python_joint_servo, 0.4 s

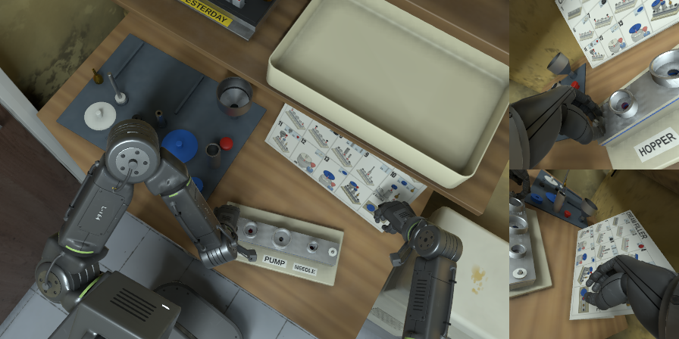R joints 108 51 -106 74 126 -63 -44, 601 -260 172, 0 1 -100, 51 86 0, 8, tips 12 29 104, 20 50 105, 5 50 105, -8 34 56, -18 32 50. L joints 130 4 -127 130 81 -72 147, 391 38 79, 0 1 -100, -89 -46 0, 15, tips 12 -24 104, 20 -51 105, 5 -53 106, -8 -36 47, -18 -35 43. Torso joints 719. Base. Camera 182 -125 1251, 29 17 -94, 60 -80 5
right.servo_j([1.885, 0.887, -1.849, 1.288, 2.201, -1.095, -0.764])
right.gripper.move(0.008)
right.move_thumb(0.012, 0.029, 0.104)
right.move_index(0.020, 0.050, 0.105)
right.move_middle(0.005, 0.050, 0.105)
right.move_ring(-0.008, 0.034, 0.056)
right.move_little(-0.018, 0.032, 0.050)
left.servo_j([2.274, 0.074, -2.213, 2.268, 1.408, -1.250, 2.564])
left.gripper.move(0.015)
left.move_thumb(0.012, -0.024, 0.104)
left.move_index(0.020, -0.051, 0.105)
left.move_middle(0.005, -0.053, 0.106)
left.move_ring(-0.008, -0.036, 0.047)
left.move_little(-0.018, -0.035, 0.043)
torso.move(0.719)
base.move(0.000, 0.000, 0.000)

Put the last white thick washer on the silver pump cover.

right.move_index(0.020, 0.049, 0.105)
right.move_middle(0.006, 0.049, 0.105)
right.move_ring(-0.008, 0.035, 0.055)
right.move_little(-0.018, 0.032, 0.051)
left.servo_j([2.279, 0.080, -2.209, 2.269, 1.413, -1.251, 2.558])
left.gripper.move(0.021)
left.move_thumb(0.012, -0.021, 0.104)
left.move_index(0.020, -0.054, 0.105)
left.move_middle(0.005, -0.056, 0.106)
left.move_ring(-0.008, -0.035, 0.047)
left.move_little(-0.018, -0.034, 0.044)
